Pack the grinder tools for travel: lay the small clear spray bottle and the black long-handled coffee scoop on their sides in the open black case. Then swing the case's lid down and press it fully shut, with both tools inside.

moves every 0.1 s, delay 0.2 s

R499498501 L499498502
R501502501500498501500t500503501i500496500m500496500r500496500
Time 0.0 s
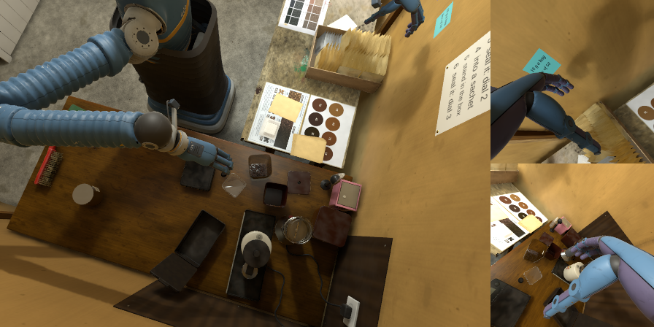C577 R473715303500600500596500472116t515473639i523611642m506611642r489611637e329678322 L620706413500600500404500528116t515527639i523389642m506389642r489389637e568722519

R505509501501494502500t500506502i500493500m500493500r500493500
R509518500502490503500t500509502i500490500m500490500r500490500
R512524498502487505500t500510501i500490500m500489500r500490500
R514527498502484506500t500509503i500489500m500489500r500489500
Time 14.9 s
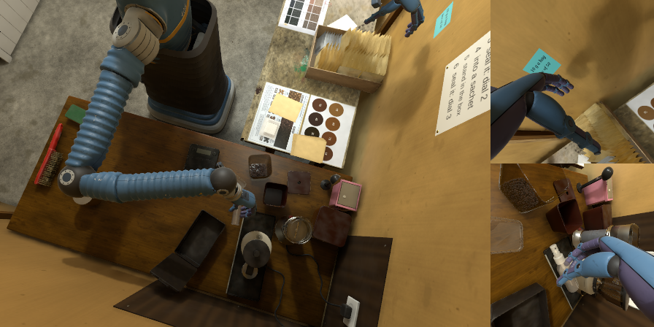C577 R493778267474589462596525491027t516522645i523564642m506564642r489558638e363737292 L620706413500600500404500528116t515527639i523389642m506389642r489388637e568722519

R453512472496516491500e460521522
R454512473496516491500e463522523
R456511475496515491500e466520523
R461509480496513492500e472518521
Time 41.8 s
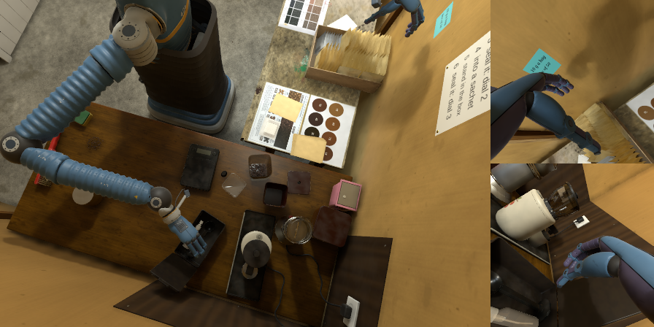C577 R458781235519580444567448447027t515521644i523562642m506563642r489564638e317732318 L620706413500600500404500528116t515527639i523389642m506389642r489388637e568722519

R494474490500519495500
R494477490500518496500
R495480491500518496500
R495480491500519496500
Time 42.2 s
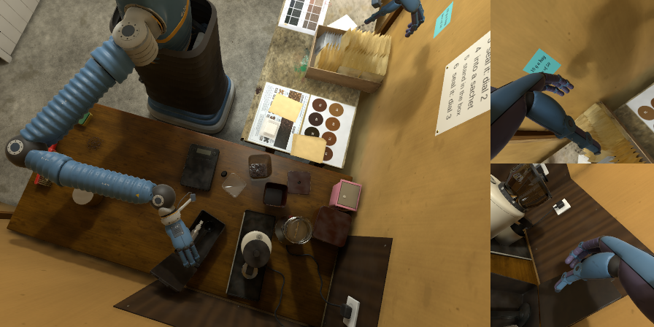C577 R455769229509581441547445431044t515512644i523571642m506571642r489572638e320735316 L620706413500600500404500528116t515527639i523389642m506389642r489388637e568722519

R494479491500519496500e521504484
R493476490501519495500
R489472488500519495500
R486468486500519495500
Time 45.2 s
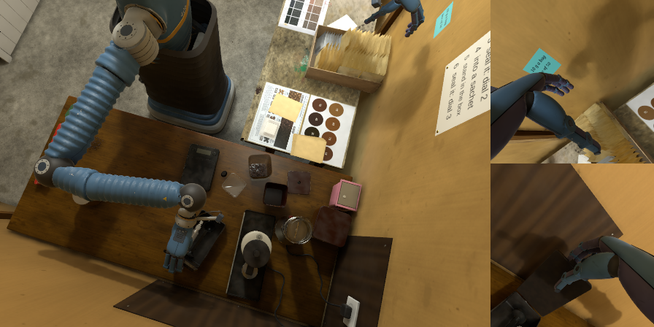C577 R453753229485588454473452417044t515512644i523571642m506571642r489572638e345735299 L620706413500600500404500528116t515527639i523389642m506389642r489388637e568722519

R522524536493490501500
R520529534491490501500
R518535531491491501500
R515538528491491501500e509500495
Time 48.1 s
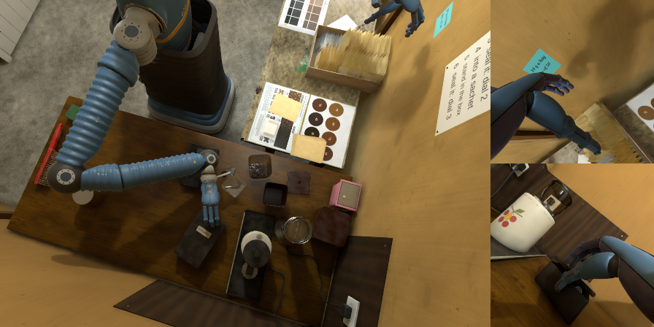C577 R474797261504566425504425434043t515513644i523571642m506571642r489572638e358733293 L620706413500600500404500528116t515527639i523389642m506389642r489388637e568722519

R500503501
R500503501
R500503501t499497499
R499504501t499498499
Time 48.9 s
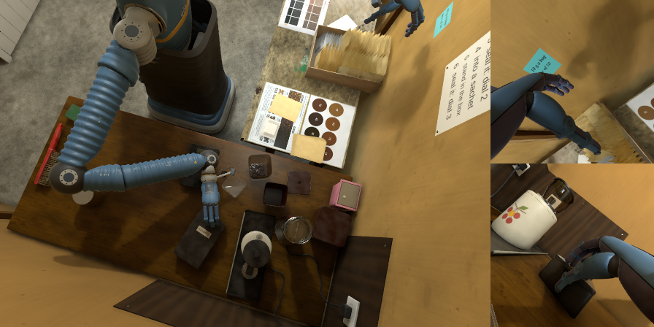C577 R473800261505565424503424435047t515512644i523573642m506575642r489572638e360733293 L620706413500600500404500528116t515527639i523389642m506389642r489388637e568722518

R499498499501500500500m500493500
Ri500497500
Rm500495500
R500500501
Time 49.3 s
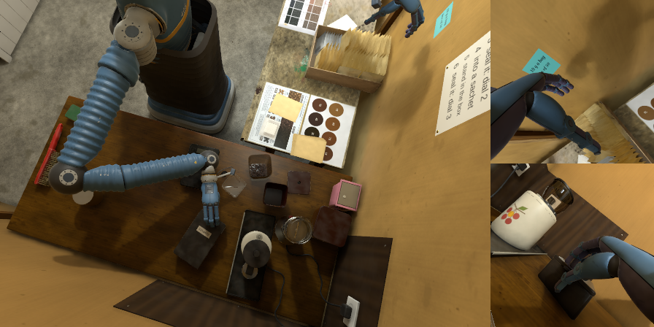C577 R473800261505565424503424435045t515512644i523571643m505572642r489572638e359733293 L620706412500600500404500528116t515527639i523389642m506389642r489388637e568722518

R502496504m500495499
R506490510i499498499m500494499
R508477513504500500500
R507462510508500500500i500501500m500501500
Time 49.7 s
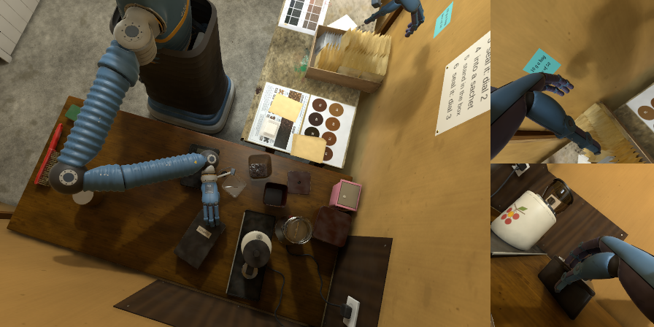C577 R474799262504565424503424435044t515512644i523570643m506571643r489572638e360733293 L620706413500600500404500528116t515527639i523389642m506389642r489388637e568722518

R503452506510500501500i500502500m500504500
R501449504511499501500
R501452502511499501500i500501500
R502458501510500500500e493505502
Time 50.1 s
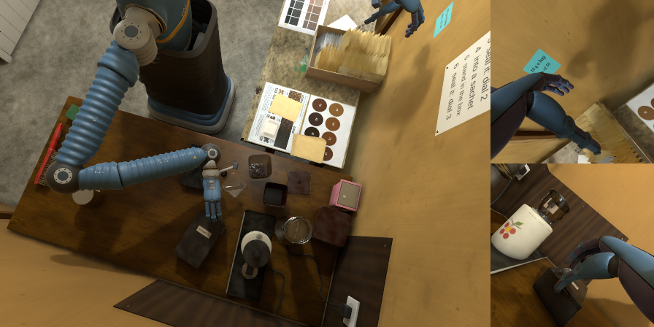C577 R476787266504572431504431428042t515512644i523570642m506569642r489572638e356732294 L620706413500600500404500528116t515527639i523389642m506389642r489388637e568722519

R501466501508500500500e497506502
R500473502506500500500e500503501
R499482502504500501500e501499500
R500490501
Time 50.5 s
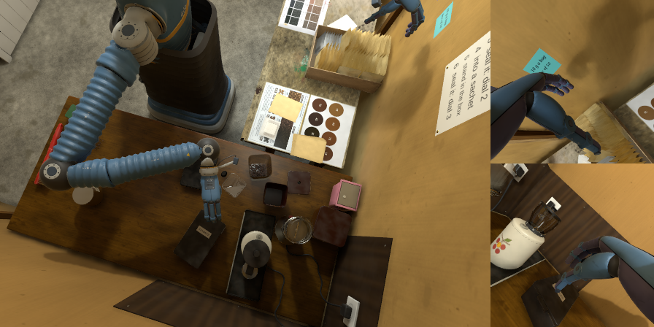C577 R477770267504581442505442419044t515512644i523571642m506571642r489572638e351733296 L620706413500600500404500528116t515527639i523389642m506389642r489388637e568722519

hold
hold
hold
hold
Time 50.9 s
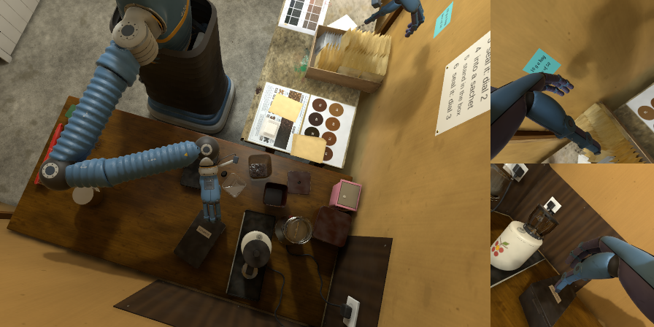C577 R477766267503584445505445417044t515512644i523571642m506571642r489572638e351733296 L620706413500600500404500528116t515527639i523389642m506389642r489388637e568722519

hold
hold
hold
hold
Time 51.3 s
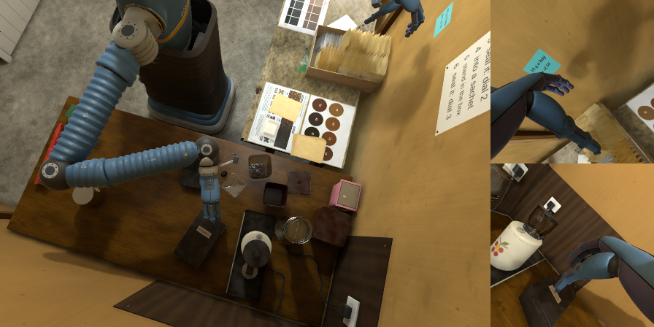C577 R477767267503584445505445417044t515512644i523571642m506571642r489572638e351733296 L620706413500600500404500528116t515527639i523389642m506389642r489388637e568722519

hold
hold
hold
hold
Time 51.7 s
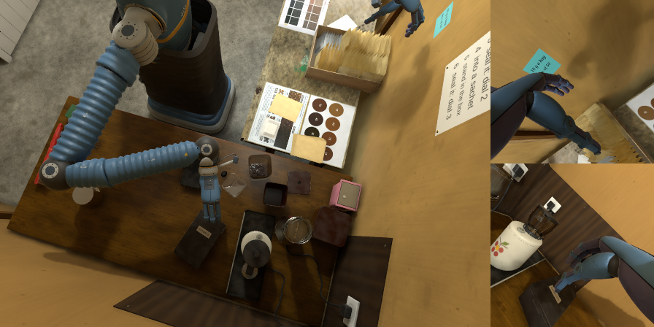C577 R477767267503583445505445417044t515512644i523571642m506571642r489572638e351733296 L620706413500600500404500528116t515527639i523389642m506389642r489388637e568722519

done
